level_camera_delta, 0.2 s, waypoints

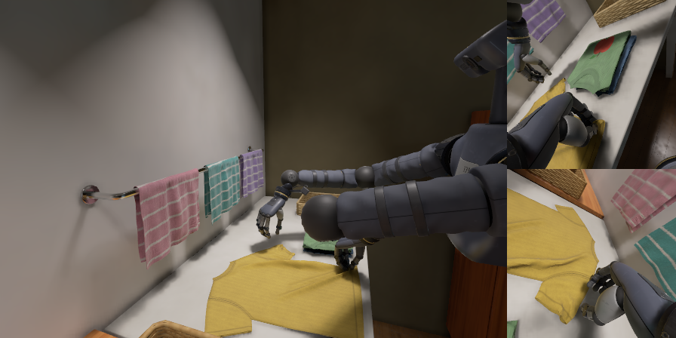R 63 419 929, 0 100 0, -81 0 -58, 31, tips 14 24 124, 21 70 125, 4 70 125, -12 71 122, -28 72 109. L 311 475 781, 0 100 0, 58 0 -81, 0, tips 16 -44 122, 18 -58 126, 4 -56 125, -12 -51 121, -28 -53 109. Base. Camera 492, 0 18 98, 100 3 0

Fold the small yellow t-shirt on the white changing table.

R500500500500500500501t500500500i500500500m500500500r500499500l500500500 L500501500t501491496i502510496m500502498r500495500l499496501
